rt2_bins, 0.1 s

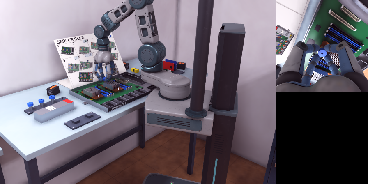R 489 -136 66, 0 0 -100, -76 64 0, 28, tips 0 -24 157, 24 0 158, 0 24 157, -23 0 158. Base. Camera -149 1161 584, 30 -87 -39, -95 -32 0

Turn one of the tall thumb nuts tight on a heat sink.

0 128 128 128 128 129 92 223 128 131 128 126 128 128 128 126 128 131 128 128 128 128 128
